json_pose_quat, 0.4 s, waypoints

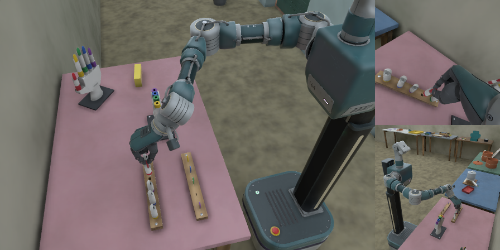R 663 27 123, 3 2 -100, 99 -13 3, 0, tips 16 40 124, 18 53 126, 6 45 62, -10 43 56, -22 42 51. Base. Camera 638 562 856, -14 -65 -74, -97 24 -4
{"arm": {"position": [0.663, 0.027, 0.123], "rotation": [0.003, 0.753, 0.658, 0.017], "gripper": 0.000, "thumb": [0.016, 0.040, 0.124], "index": [0.018, 0.053, 0.126], "middle": [0.006, 0.045, 0.062], "ring": [-0.010, 0.043, 0.056], "little": [-0.022, 0.042, 0.051]}, "base": [0.000, 0.000, 0.000]}

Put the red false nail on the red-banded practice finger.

{"arm": {"position": [0.647, -0.010, 0.203], "rotation": [0.008, 0.751, 0.660, 0.022], "thumb": [0.018, 0.051, 0.120], "index": [0.019, 0.041, 0.121], "ring": [-0.010, 0.042, 0.056], "little": [-0.022, 0.042, 0.052]}, "base": [-0.001, -0.001, -0.001]}
